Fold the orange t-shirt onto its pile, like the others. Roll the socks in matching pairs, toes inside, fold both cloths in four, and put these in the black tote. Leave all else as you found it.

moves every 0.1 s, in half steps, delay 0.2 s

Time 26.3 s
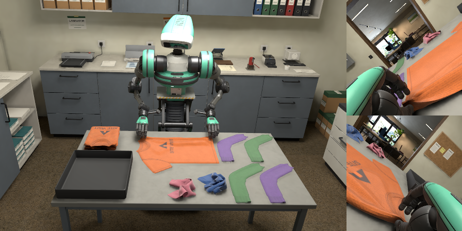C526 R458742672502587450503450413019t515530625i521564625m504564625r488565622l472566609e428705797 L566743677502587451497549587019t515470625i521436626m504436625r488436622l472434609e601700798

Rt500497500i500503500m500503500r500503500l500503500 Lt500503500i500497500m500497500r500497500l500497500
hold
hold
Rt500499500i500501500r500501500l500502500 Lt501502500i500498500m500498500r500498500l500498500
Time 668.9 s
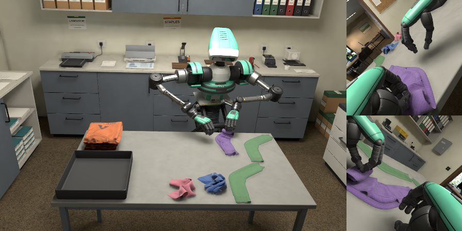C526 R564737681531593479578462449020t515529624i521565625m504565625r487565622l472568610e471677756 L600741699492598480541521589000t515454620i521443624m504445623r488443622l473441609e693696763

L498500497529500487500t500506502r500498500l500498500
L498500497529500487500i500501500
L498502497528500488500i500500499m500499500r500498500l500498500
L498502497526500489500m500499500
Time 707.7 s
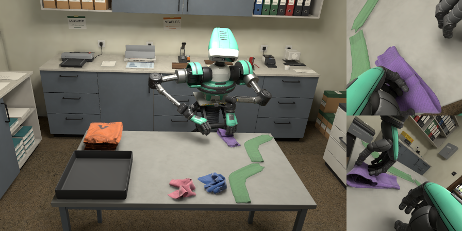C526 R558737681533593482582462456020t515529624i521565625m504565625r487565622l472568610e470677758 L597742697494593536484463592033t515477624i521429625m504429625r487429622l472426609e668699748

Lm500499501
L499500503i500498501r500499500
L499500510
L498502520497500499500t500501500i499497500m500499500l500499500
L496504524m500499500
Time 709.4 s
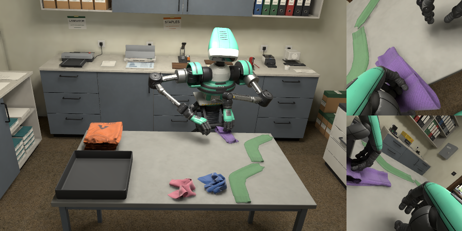C526 R558737681533593482582462456020t515529624i521565625m504565625r487565622l472568610e470677758 L594742711495595529484470594040t515480624i521425626m504425625r487426622l472424609e672703751

L497508514474500495500t500503500i500496499m500496500r500497500l500497500
L497508511475500497500t500503500i500495500m500496500r500497500l500497500e507498503
L497508511476500496500t500503500i500495500m500496500r500497500l500497500
L497508511479500496500t500504500i500494500m501494500r500496500l500496500
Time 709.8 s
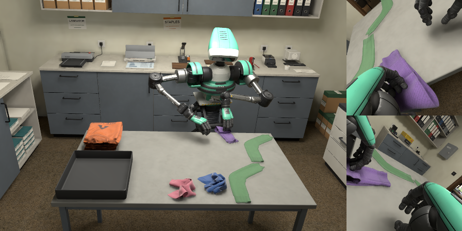C526 R558737681533593482582462456020t515529624i521565625m504565625r487565622l472568610e470677758 L594743713498599511483489598048t515484624i521421625m504421625r487422622l472420609e673703753

L497510511479500496500i500495500
L499510510481500495500t500505500i500494500m500493500r500496500l500496500
L498510508482498497500i500496501m500495501
L500510507477500497500
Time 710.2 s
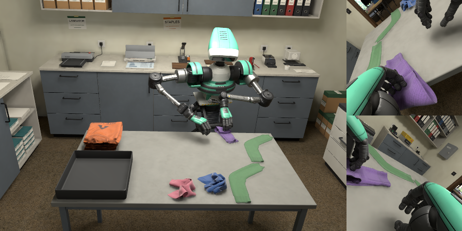C526 R558737681533593482582462456020t515529624i521565625m504565625r487565622l472568610e470677758 L594745715502600493483508598058t515488624i521415625m505415625r487417622l472415609e674704753

L499510506475500497500m500499501r501499500
L499512503474500495500i500501500e493500497
L499514503474500495500t500497500i500499500m500499500r500502500l500501500e491500496
L499512503472500496500t501493500i500502500m500501500l500502500e491504496
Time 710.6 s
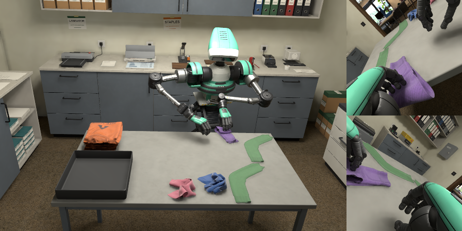C526 R558737681533593482582462456020t515529624i521565625m504565625r487565622l472568610e470676758 L594747715504597476483524595065t515491624i521411626m504412625r488414622l472413609e673705753

L499512503472500496500t500502500m500502500r500499500l500498500
L499514503474500495500r500497500
L499512503476500496500t500502500i500502500m500503500r500501500l501501500
L500510500479500496500t500497500i500501500m500501500r500504500l501504500
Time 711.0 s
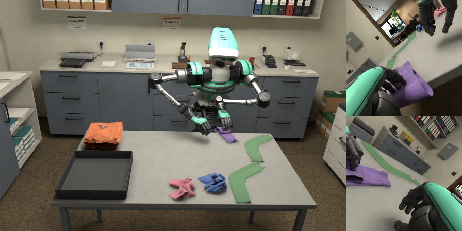C526 R558737681533593482582462456020t515529624i521565625m504565625r487565622l472568610e470677758 L594748715507591459484542589060t515488624i521412626m504413625r487415622l472413609e671705752

L500506496483500499500t501490500i500504500m500502500l500504500e494512506
L501504494485500498500t500497500i500504500m500505500r500504500l500502500
L503504493485500498500t500497500i500505500r500505500l500504500e499518510
L501504494482500497500i500505500m500505500e500528516
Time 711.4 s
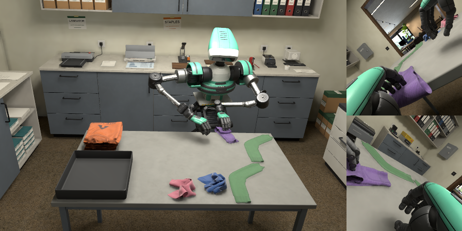C526 R558737681533593482582462456020t515529624i521565625m504565625r487565622l472568610e470677758 L594750714510583445486556582059t515487624i521414625m504414625r488416622l473416609e669707752

L501504494480500498500t500497500i500505500m500505500r500505500l500504500e500532519
L501504494479500496500t500497500i500505500m500505500l500503500e498530520
L501506494477500497500t500496500i500505500m500505500r500505500l500504500e499530522
L501506494475502497500t500497500i500505500m500505500e497530523
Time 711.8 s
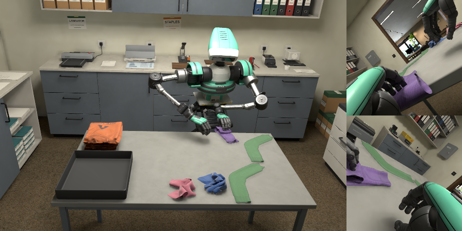C526 R558737681533593482582462456020t515529624i521565625m504565625r487565622l472568610e470677758 L594750713512573433487568572049t515484624i521420625m504421625r488422622l473420609e668714756

L501506494474502495500t500496500i500505500m500505500r500504500l500504500e496530524
L501506494471500494500i500505500e493532523
L502506496472500496500t500495500i500503500m500501500r500504500l500504500e492528521
L501506497482500497500t501487497i500507499m500504499r500505500l500504500
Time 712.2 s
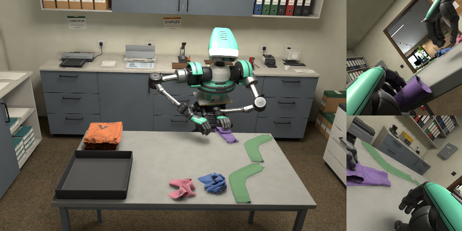C526 R558737681533593482582462456020t515529624i521565625m504565625r487565622l472568610e470677758 L594750711514561422490579561041t515480624i521424625m504425625r488426622l473424609e667718760

Lt500499500i500502500m500501500r500502500l500501500
Lt499504500i500502500m499501500r500499500l500498500
hold
Lr500498500
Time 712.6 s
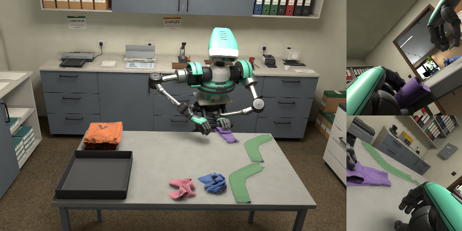C526 R558737681533593482582462456020t515529624i521565625m504565625r487565622l472568610e470677758 L595751710516550415492587549030t516473623i521427625m504428625r488429622l473428609e666722762

Li500502500m500501501
hold
Li500503500m500502500r500500499
Lr500501499
hold
Li500504500m500503500l500501500
L501500502t500499500i500503499m500501499r500506501l500505500e504506507
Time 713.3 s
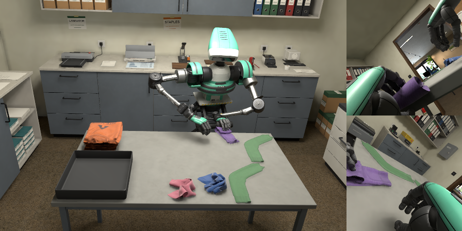C526 R558737681533593482582462456020t515529624i521565625m504565625r487565622l472568610e470677758 L595751710516550415492587549036t515478624i521428626m504428626r487427621l473426609e666722762

L501498502503500501500t501492499i500506499m500503499r500507501l500506500e507510512
L501496502504500502500t500498501i500505500m500504500r500502500l500502500e508510514
L498494501504502502500t500497501i500505500m500505500r500504499l500502500e508508514
L498494501506502501500t500498501i500506500m500505500r500504499l500503500e508508514
L501494502506500501500t500497500i500504500m500503500r500505500e508508514
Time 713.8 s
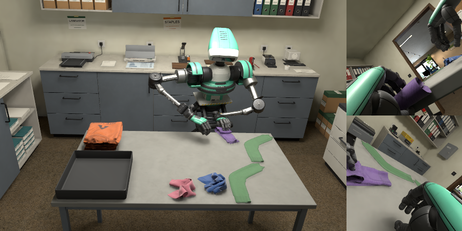C526 R558737681533593482582462456020t515529624i521565625m504565625r487565622l472568610e470677758 L595750710515551416491586551029t515475624i521430626m504430625r487431622l473431609e667723764

L501496502504500502500t501487497i500509498m500504499r500506500l500505500e506506510
Lt502476492i499515495m501508497r500506500l500505500
Lt502478492i499515495
Lt501488496i500511497m500505499r500504500
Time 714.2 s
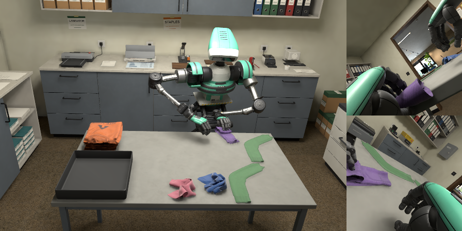C526 R558737681533593482582462456020t515529624i521565625m504565625r487565622l472568610e470676758 L595749710515554417491584553022t515470624i521433626m504433626r487435622l472434609e668725766

Lt501494498i500510498m500504499l500501500
Lt501493498l500501500
Lt502483493i499516495m500507497r501503499l500502500
Lt502481492i499517494m500508497r501504499
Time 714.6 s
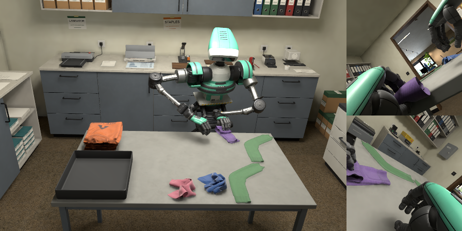C526 R558737681533593482582462456020t515529624i521565625m504565625r487565622l472568610e470677758 L595749710515554417490584553010t516461622i521436626m504436625r487439622l472439609e668725766

Lt502479491i499518494m500509497
Ll500501500
Lt503479490i499519493
Lt503479490i499520493m501509497r500504499l500501500
hold
Lr501506498l500501500
Lt503479490m500510496
hold
Lr500505498
L498502501503500501500
L500498500508500502500t503478490
L499492498514500503500e509506511
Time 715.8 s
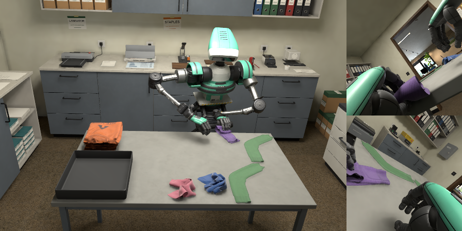C526 R558737681533593482582462456020t515529624i521565625m504565625r487565622l472568610e470677758 L595749710515554417491584553009t516460622i521435626m504437625r488441622l472442609e668725766

L501484494522502505500l500501500e513510518
L502478492529500506500i499520493e515504512
L502474492532500506500
L501474490530500507500
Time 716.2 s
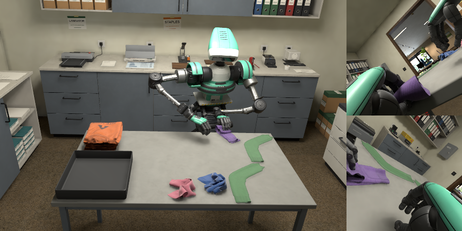C526 R558737681533593482582462456020t515529624i521565625m504565625r487565622l472568610e470677758 L595747710514562423489578561009t516460622i521436626m504437625r487442621l472442609e670725768

L503476489530500507500
L503476489532500506500i500520493
L502478487532502506500
L503480486530502507500m501509497e496490486
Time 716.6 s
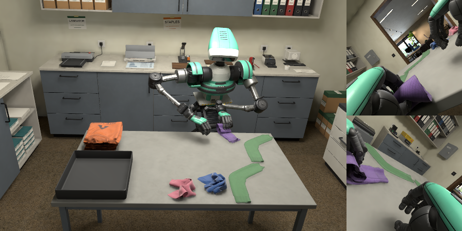C526 R558737681533593482582462456020t515529624i521565625m504565625r487565622l472568610e470676758 L595743708511579440486561578008t516460622i520437626m504438625r487443621l472443609e671725768

L505480485532500506500e494488483
L504480483532500506500t502476489
L504482483531500505500m500509496l500501500
L504484483531500505500e489482478
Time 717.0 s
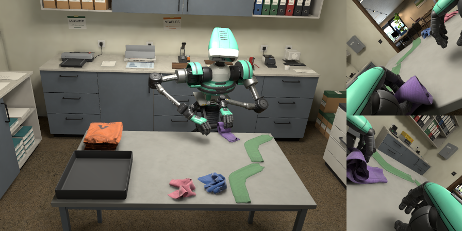C526 R558737681533593482582462456020t515529624i521565625m504565625r487565622l472568610e470677758 L596739706507592461484540590008t517461622i522438626m504439625r488444621l472443609e670723765

L504486483532500506500i498519493e490478476
L506488482532500506500m500509497r500502499e486484478
L506492482532500506500i498519493e488482477
L503494482532500506500e493472474
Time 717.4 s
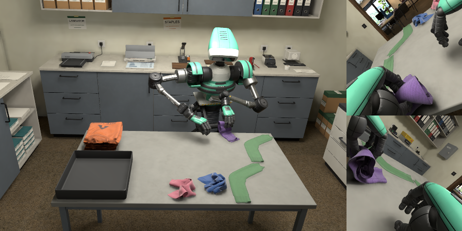C526 R558737681533593482582462456020t515529624i521565625m504565625r487565622l472568610e470676758 L596736703503599484483517597008t517462623i522438626m504439625r488444621l472444609e668720761

L504498483531500505500e498464473
L504500483532500506500t502474488i499519493l500501500e499464475
L504502483532500506500m501509497e497464476
L504504483532500506500i499519493e495464477
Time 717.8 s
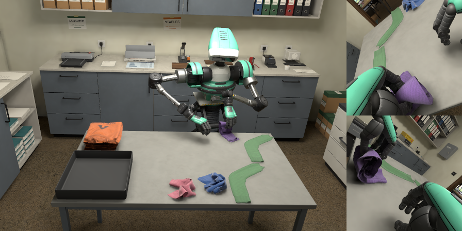C526 R558737681533593482582462456020t515529624i521565625m504565625r487565622l472568610e470677758 L597735700499600508483492598008t516462623i521438626m504440625r487444621l472444609e666714756

L504506483532500506500t502473488i498519493e495464477
L504506483532500506500i498519493m500509496e492466479
L505508485531500505500i498519493e490468480
L503510486529500506500m500509496l500501500e489468481
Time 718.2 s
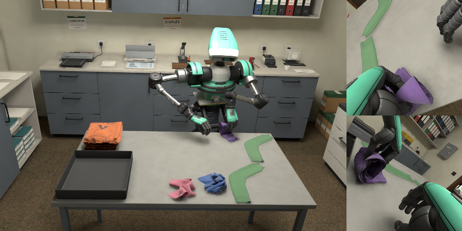C526 R558737681533593482582462456020t515529624i521565625m504565625r487565622l472568610e470677758 L598736697494594534484465592008t516463623i521439626m504440625r487444620l472445609e664705749

L503516489530500507500t503472487e485470483
L504522488532500506500i500520492e479472485
L504522491526500505500e478480488
L501518494518500503500t503471487e483488492
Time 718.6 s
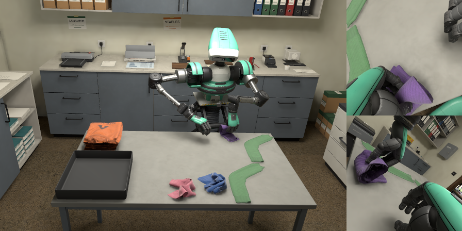C526 R558737681533593482582462456020t515529624i521565625m504565625r487565622l472568610e470677758 L598738695491585553485447583008t516463623i520440626m504441625r487445620l472445609e662699747

L501508497508500502500e492494495
Le499498498
hold
L501500502m501509496
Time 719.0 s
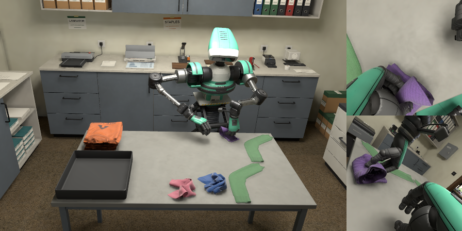C526 R558737681533593482582462456020t515529624i521565625m504565625r487565622l472568610e470677758 L598742694489576565487434574008t517464624i523440626m504441625r487445620l472445609e658696745

hold
hold
hold
hold
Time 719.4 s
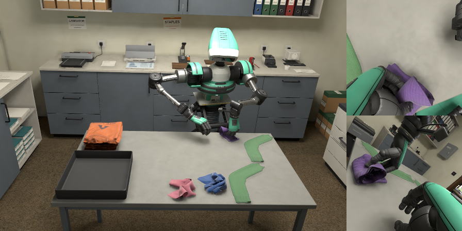C526 R558737681533593482582462456020t515529624i521565625m504565625r487565622l472568610e470677758 L599742695489576564487435575008t517464624i523440626m504441625r487445620l472445609e659696745

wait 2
L500500496494500499500t502472487i497518493m500509497
L502500492487500498500t501480493i498513496m500506498r500499500l500497500
L502500492485500498500t499499499i499500499m500497500r500492501l500492500
L502500492485500498500t499503500i500500499m500499500r500494501l501494500
L502498492483500496500t499509500i500494499m500493500r500491501l500490500
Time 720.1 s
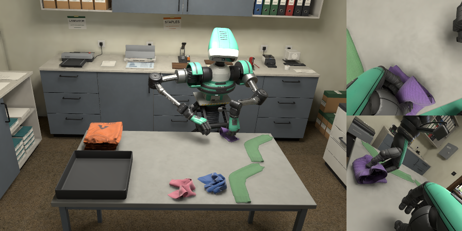C526 R558737681533593482582462456020t515529624i521565625m504565625r487565622l472568610e470677758 L599742693490580560486440578009t516464624i521439626m504441625r487444620l472444609e660696745

L501498494482500497500t499505500i500499499m500498499r500498500l500496500
L501498494482500497500t499509500i500494499m500493499r500494500l500492500
L501498494482498497500t499505500i500497500m500498500r500497500l500496500
L500498493483500496500t500508500i500493500m500493500r500492500l500491500
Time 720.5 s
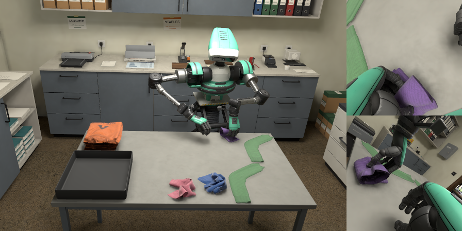C526 R558737681533593482582462456020t515529624i521565625m504565625r487565622l472568610e470677758 L599742691492587549485450586021t515472624i521435625m504435625r487436621l472435609e662697746

L500498493486500497500t500502500i500497500m500497500r500496500l500496500
L502498492487500498500t500506500i500493500m500492500r500492500l500492500
L503498493490500499500t500507500i500491500m500491500r500491500l500491500
L501498497493500500500m500493500
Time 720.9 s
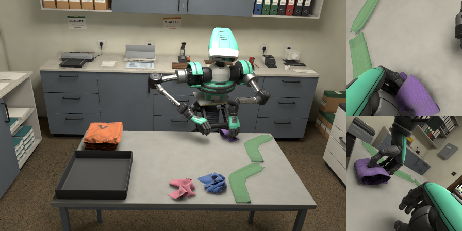C526 R558737681533593482582462456020t515529624i521565625m504565625r487565622l472568610e470677758 L599742689493592538484461591034t515478624i521429625m504429625r487429621l472427609e665697746

L500498500497500499500
Lr500499500
hold
hold
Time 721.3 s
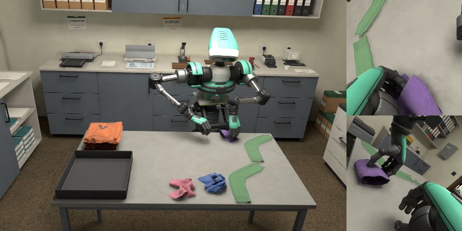C526 R558737681533593482582462456020t515529624i521565625m504565625r487565622l472568610e470677758 L600742688494594535484465592050t515485624i521421625m504421625r487420621l472418609e666697747

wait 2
L499500498496500500500t500502500i500499500m500498500r500499500l500499500
L500498496492500498500t500503500i500498500m500497500r500497500l500497500
L502498496490500499500t500505500i500495500m500495500r500495500l501497500
L502498496490500499500t500502500i500498500m500498500r500498500l500498500
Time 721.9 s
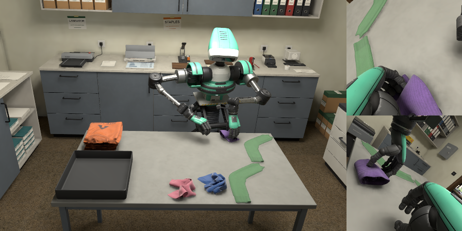C526 R558737681533593482582462456020t515529624i521565625m504565625r487565622l472568610e470677758 L600742688494595532484468593052t515487624i521420625m504419625r487419621l472417609e666697747

L502500496492500498500t500506500i500494500m500494500r500495500l500495500
L500498496493500497500
hold
Lm500499500
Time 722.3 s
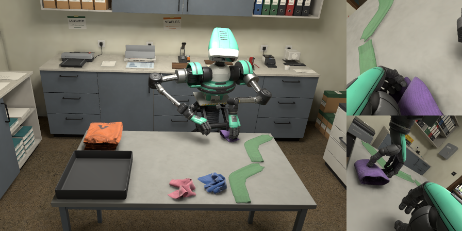C526 R558737681533593482582462456020t515529624i521565625m504565625r487565622l472568610e470677758 L600742687495596527483473595062t514491624i521415625m504415625r487415622l472412609e667697747

hold
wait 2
L501494502487500498500t501499500i500501500m500501500l500501500
L500490504474500495500m500500501r500501500e523494507
L500488507469500495500m500501500
